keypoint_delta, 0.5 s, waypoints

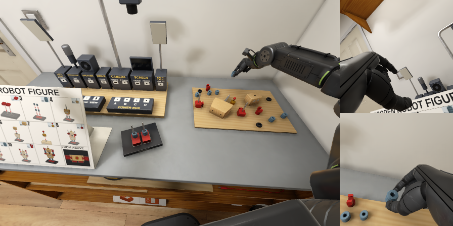R 328 378 610, -39 91 15, 35 0 94, 8, tips 13 24 105, 13 53 106, 6 37 57, -9 34 51, -18 34 46. L -440 178 242, 2 60 80, 26 77 -58, 36, tips 13 -6 104, 13 -73 105, 5 -37 62, -8 -34 55, -18 -33 50. Base. Head -12 48. Camera 1355, 0 74 67, 100 0 0

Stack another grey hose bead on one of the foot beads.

R334478418505498459482499446t500506499i501494499m500500500r500500500l500500500 L500500500501503497498496503i500501500m500500500r500500499l500500500 B500500500
